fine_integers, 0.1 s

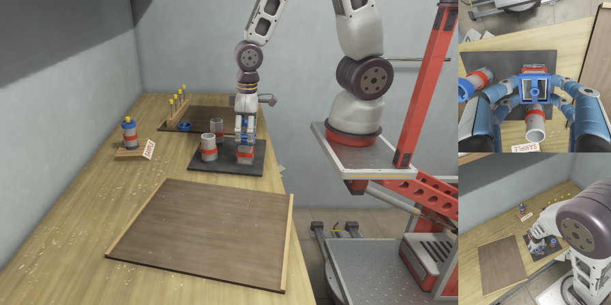R 613 32 109, -1 1 -100, 16 99 0, 47, tips 19 -31 146, 18 32 146, -18 31 146, -18 -32 146. Base. Camera 672 915 531, -1 -88 -48, -100 0 1
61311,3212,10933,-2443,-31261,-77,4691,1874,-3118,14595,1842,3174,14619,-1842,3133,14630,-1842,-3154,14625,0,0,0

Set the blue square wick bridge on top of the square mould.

61301,3211,10937,-2439,-31177,-68,3315,1874,-3018,14595,1842,3074,14619,-1842,3033,14630,-1842,-3054,14625,0,-23,1
